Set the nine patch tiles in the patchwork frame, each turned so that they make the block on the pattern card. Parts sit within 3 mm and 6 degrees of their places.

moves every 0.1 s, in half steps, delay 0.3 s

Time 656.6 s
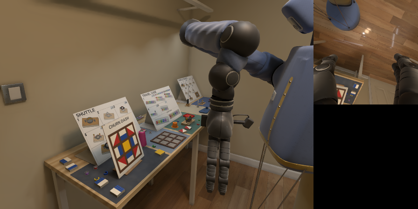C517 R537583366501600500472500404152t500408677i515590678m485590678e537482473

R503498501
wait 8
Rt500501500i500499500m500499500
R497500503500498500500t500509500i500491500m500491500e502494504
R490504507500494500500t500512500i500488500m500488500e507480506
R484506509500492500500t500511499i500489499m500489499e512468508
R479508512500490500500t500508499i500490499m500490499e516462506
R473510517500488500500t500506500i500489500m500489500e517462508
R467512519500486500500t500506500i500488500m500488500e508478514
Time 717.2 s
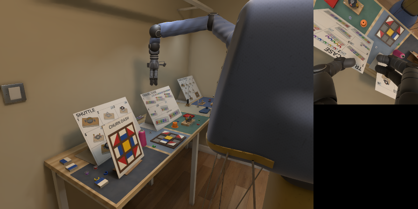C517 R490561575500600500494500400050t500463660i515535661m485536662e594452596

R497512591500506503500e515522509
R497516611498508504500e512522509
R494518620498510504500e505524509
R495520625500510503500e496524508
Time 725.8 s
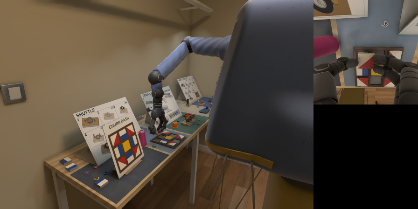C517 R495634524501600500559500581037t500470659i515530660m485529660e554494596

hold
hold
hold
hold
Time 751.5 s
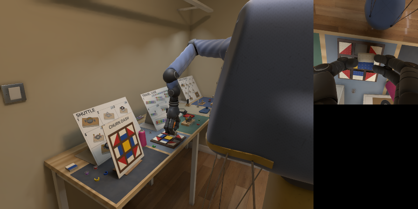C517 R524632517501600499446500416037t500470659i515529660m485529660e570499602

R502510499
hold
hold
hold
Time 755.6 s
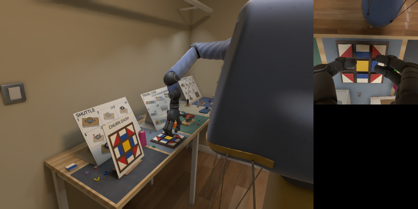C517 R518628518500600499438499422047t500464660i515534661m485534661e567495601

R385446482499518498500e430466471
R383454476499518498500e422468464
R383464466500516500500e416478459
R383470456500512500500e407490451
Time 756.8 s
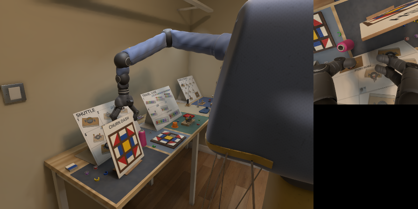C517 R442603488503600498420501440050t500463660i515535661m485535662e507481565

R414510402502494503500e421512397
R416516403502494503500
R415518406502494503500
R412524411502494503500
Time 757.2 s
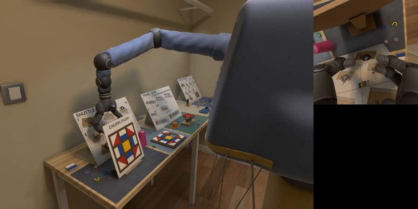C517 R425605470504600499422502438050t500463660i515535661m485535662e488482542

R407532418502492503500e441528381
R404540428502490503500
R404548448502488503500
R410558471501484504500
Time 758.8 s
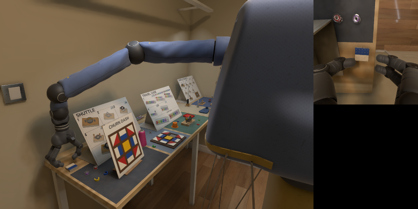C517 R382635448500600500440500420050t500463660i515535661m485535662e468503499

hold
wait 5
R508502501
R515508503500502500500
R518510504
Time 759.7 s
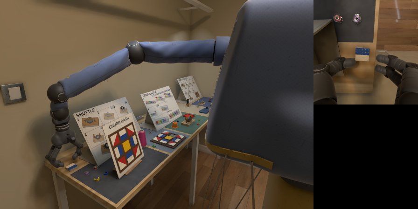C517 R383635448500600500440500420050t500463660i515535661m485535662e468503500

R517510502500502500500
R508516501
R503524500
R502522499
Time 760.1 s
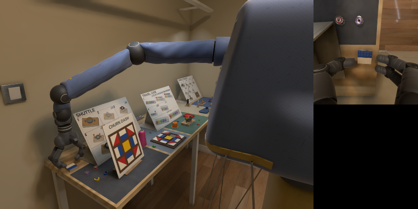C517 R386638449500600500439500421050t500463660i515535661m485535662e469505503

R502516499t500505499i500496499m500496499
R502508499i500495499m500490499
R502502499m500496499
Rt500504499i500494499m500495499
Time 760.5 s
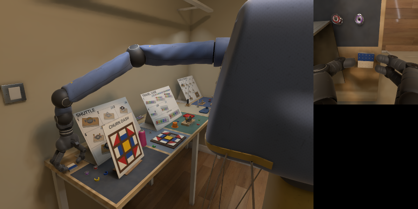C517 R386643450500600500439500421048t500464660i515535661m485534661e469508502

Rt500502499i500499499m500499499
Rt500503499i500499499m500497499
Rt500504499i500499499m500497499
R500496497
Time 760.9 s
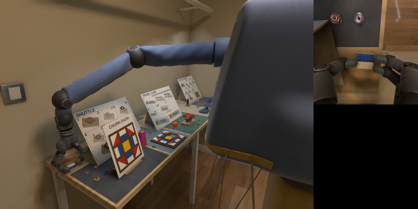C517 R386643450500600500439500421037t500469659i515529660m485528660e469509502

R500480493
R496460485500502500500m500496499
R493440465502506499500
R495426448503508498500e488462451
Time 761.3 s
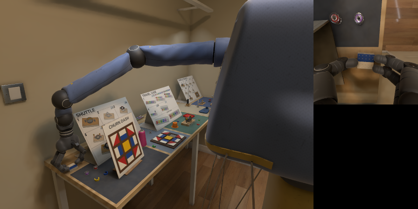C517 R385641449500600500439500421037t500469659i515529660m485528660e469508502

R520416454505512496500
R552414475503514498500
R580418509500516497500
R596426542500516497500e536446596
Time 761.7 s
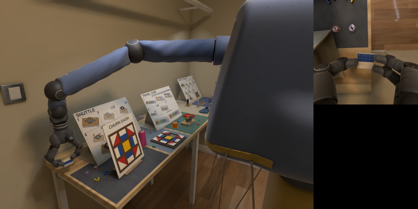C517 R386627441502600502434502425037t500469659i515529660m485528661e467498497

R598438566498514497500e546424599
R598450578498512497500e552432601
R593458592498512497500e561458612
R588472599498514497500e566484616
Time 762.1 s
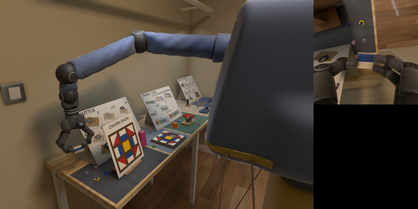C517 R405611448502600502426503433037t500469659i515529660m485528661e475484517

R584478602499516496500e570490610
R584484607499518496500e575490604
R586490603498520497500e582496603
R590494600499524498500e589502603
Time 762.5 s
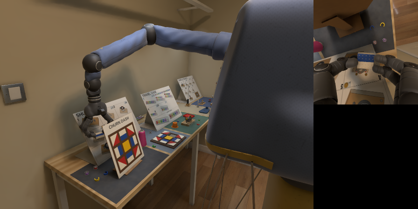C517 R424604469502600501419502441037t500469659i515529660m485528661e490477542

R595496594499528498500e592508596
R600500587500532497500e596512592
R605504581502534499500e603510588
R606510575500536500500e604518579
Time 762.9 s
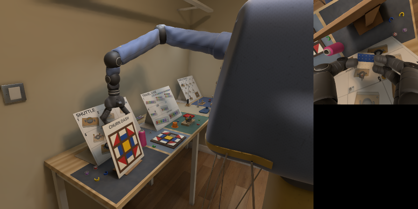C517 R446602494502600499408501460037t500469659i515529660m485528661e510476566

R610514572500540500500e613520577
R612520567500542500500e614524569
R612528563502542499500e610532562
R611532559502542499500e614534556
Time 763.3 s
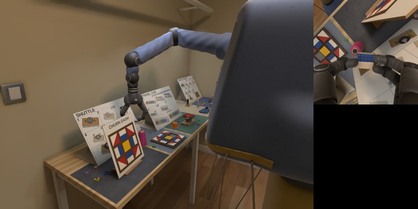C517 R467605510501600498401501484037t500469659i515529660m485528661e534479584

R611542553500542497500e613542549
R609550550502542499500e614546543
R604556546502542499500e611548536
R596558540500540500500e608546528
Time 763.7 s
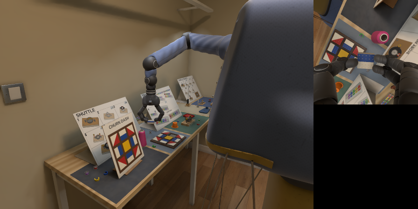C517 R492613524500600498401501517037t500469659i515529660m485528661e559486597

R586556533502534499500e595542522
R571552526502528499500
R553548520502522499500e569548510
R537542512501516502500
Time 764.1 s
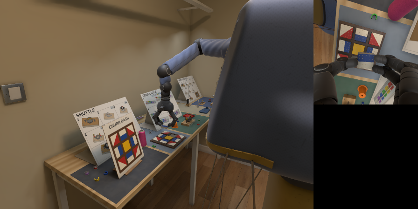C517 R515628535500600499412501548037t500469659i515529660m485528661e582496604

R522532506501508502500
R511522501502504499500
R503510498
hold
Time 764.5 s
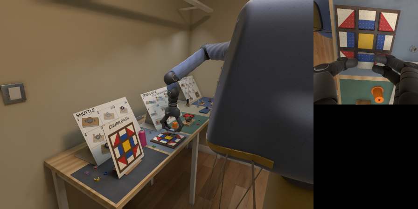C517 R522636538500600499417500556037t500469659i515529660m485528661e592504605

hold
hold
R500498497
hold
hold
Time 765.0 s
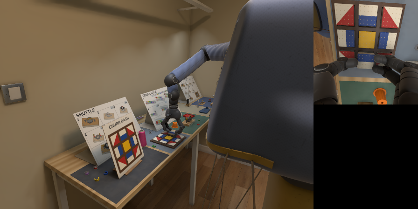C517 R523638538500600500418500557037t500469659i515529660m485528661e591505605

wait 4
R499496496
hold
hold
hold
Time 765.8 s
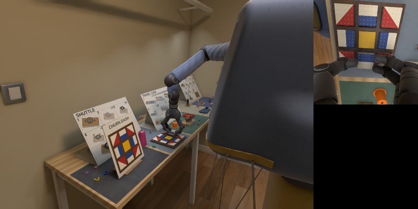C517 R523638538500600500418500557037t500469659i515529660m485528661e591505605

R502502499500496500500
R502506499500494500500
R502508499
R500510497
R500510497
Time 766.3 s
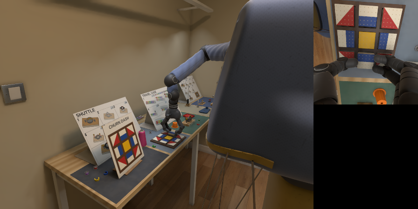C517 R523639538500600500416500555037t500469659i515529660m485528661e591505605

R502508499
R502504499
R500502497
hold
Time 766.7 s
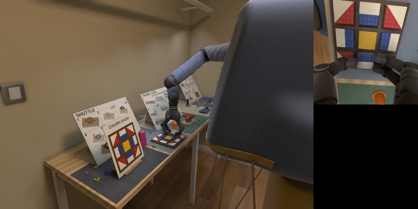C517 R523641538501600500416501555037t500469659i515529660m485528661e590507605

hold
R500496497i500499500m500497499
R500494497t500501500m500499500
Rt500499500i500501500m500501500
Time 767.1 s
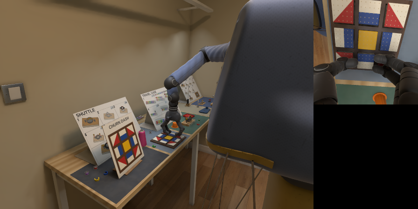C517 R523642538500600500416501555037t500469659i515529660m485528661e590507605

R500492497t500497500i500502500m500502500
R500478497t500496500i500504500m500504500
R499458496i500503500m500504500e512478503
R497434490t500494505i500510511m500511510
R492414483t500488515i500517518m500518517
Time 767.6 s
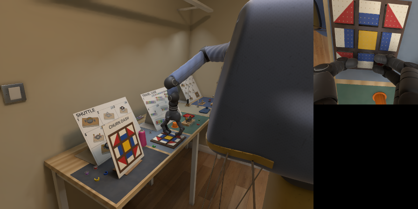C517 R523641538500600500416500555040t500468659i515530660m485530661e591506605

R487410477t500479516i500516513m500517513e493454498
R481418472i500511506m500511506e480448497
R480432470i500507502m500507502
R482446473t500497500
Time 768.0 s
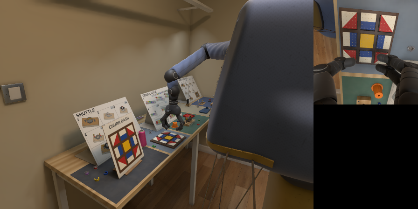C517 R521625536500600500416500555067t500457670i515546674m485546674e591497605

R489462479i500503501
R495476486
R497486492
hold
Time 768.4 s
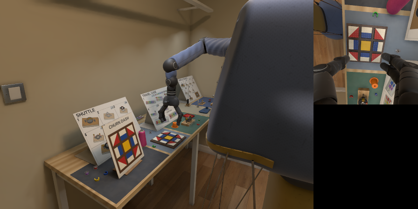C517 R517612530500600500416500555089t500443677i515554678m485555678e585490604

hold
hold
hold
hold
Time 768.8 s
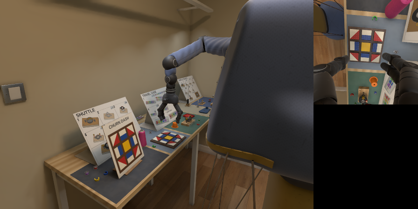C517 R517610529500600500416500555090t500443677i515556678m485555678e584489604

hold
hold
hold
hold
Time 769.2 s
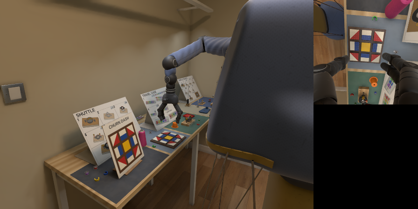C517 R516610529500600500416500555090t500443677i515556678m485555678e584489604

hold
hold
hold
hold
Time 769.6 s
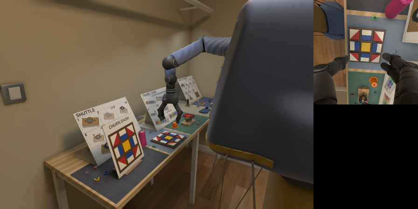C517 R516610529500600500416500555090t500443677i515556678m485555678e584489604

done
